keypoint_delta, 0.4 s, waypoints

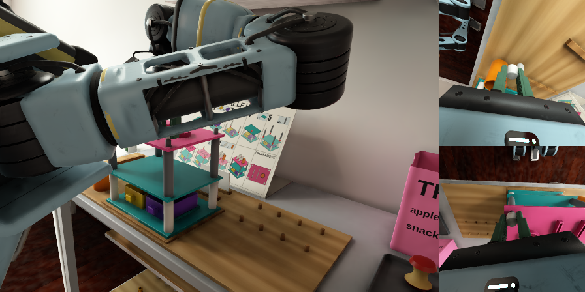R -100 157 601, -1 100 -1, -91 -1 42, 21. L -377 336 878, 25 96 -9, 37 -1 93, 21. Base. Camera 417, 1 29 96, 100 -5 0

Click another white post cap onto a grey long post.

R501521501491500503507500495 L501383495492500505512500518 B500500500
